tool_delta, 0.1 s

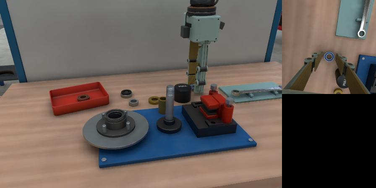R 190 346 782, 0 100 0, 16 0 -99, 58. Camera 372, -1 44 90, 100 3 0

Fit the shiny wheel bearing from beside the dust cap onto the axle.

R500500499500500500460
